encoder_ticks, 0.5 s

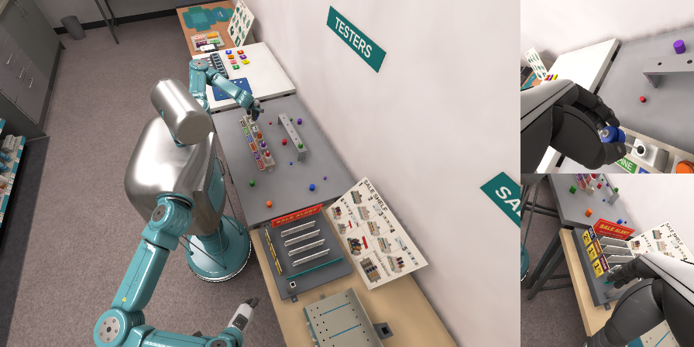R joints 124 116 -113 108 113 -81 -67, 280 -484 188, 0 0 -100, 51 86 0, 96, tips 15 -12 123, 21 106 124, 4 106 125. L joints 93 106 -101 143 46 -97 116, 273 491 173, 0 0 -100, -22 -98 0, 20, tips 15 -28 124, 24 -61 125, 6 -63 125. Torso joints 341. Base. Camera 355 -535 1114, -4 56 -83, 100 4 -2
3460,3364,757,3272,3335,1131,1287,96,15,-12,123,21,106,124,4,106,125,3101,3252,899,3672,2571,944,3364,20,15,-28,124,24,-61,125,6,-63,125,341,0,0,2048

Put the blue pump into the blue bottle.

3460,3364,757,3272,3335,1131,1287,96,15,-12,123,21,106,124,4,106,125,3042,3222,823,3646,2477,1018,3444,4,17,-39,121,22,-54,123,6,-59,123,341,0,0,2048
